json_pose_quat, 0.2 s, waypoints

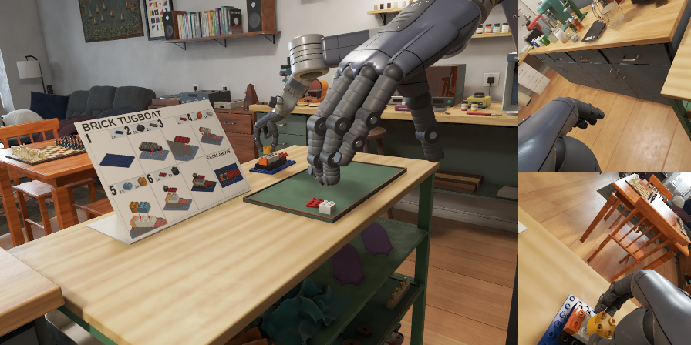R 371 -694 78, 0 0 -100, 65 -76 0, 24, tips 15 26 124, 24 64 125, 6 67 126, -10 43 56, -22 42 51. L 536 284 296, 0 0 -100, -100 0 0, 96, tips 15 12 123, 21 -106 124, 4 -106 125, -13 -107 122, -28 -104 102. Base. Camera 731 606 396, -23 -93 -29, -96 26 -6
{"right": {"position": [0.371, -0.694, 0.078], "rotation": [0.000, -0.937, -0.348, -0.002], "gripper": 0.024, "thumb": [0.015, 0.026, 0.124], "index": [0.024, 0.064, 0.125], "middle": [0.006, 0.067, 0.126], "ring": [-0.010, 0.043, 0.056], "little": [-0.022, 0.042, 0.051]}, "left": {"position": [0.536, 0.284, 0.296], "rotation": [0.001, 0.707, -0.707, -0.001], "gripper": 0.096, "thumb": [0.015, 0.012, 0.123], "index": [0.021, -0.106, 0.124], "middle": [0.004, -0.106, 0.125], "ring": [-0.013, -0.107, 0.122], "little": [-0.028, -0.104, 0.102]}, "base": [0.000, 0.000, 0.000]}

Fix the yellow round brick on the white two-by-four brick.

{"right": {"position": [0.373, -0.694, 0.075], "rotation": [0.001, -0.939, -0.344, -0.001], "gripper": 0.010, "thumb": [0.016, 0.040, 0.120], "index": [0.023, 0.058, 0.124], "middle": [0.006, 0.059, 0.123], "ring": [-0.010, 0.042, 0.056]}}
